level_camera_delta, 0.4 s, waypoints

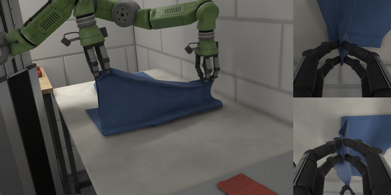R -169 229 943, 14 99 -1, -38 6 92, 0, tips 18 -5 145, 18 9 145, -18 11 146, -18 -5 145. L 205 333 1121, 0 100 0, -39 0 92, 1, tips 18 6 146, 18 -11 147, -18 -8 147, -18 10 147. Base. Camera 452, -3 33 94, 100 9 0

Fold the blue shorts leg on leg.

R505488493500500496500t500526483i500462473m500459470r500538471 L501498498500500500499t500469480i500543469m500543467r500458469 B500500500
